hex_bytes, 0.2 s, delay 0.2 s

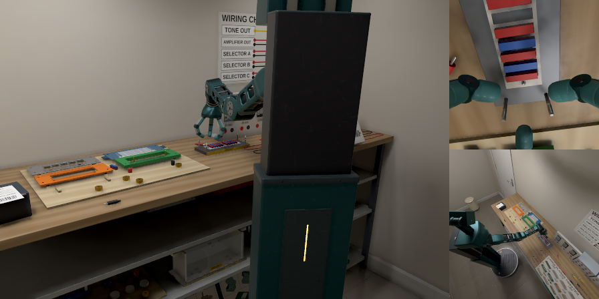R -61 438 1606, -9 99 -9, -1 -9 -100, 52, tips 0 -34 139, 30 17 139, -30 17 139. Base. Camera 503, 1 29 96, 100 -2 0

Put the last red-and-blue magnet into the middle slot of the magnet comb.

7988457DA8E1764CAAA5A800800800800800800800800800800800800
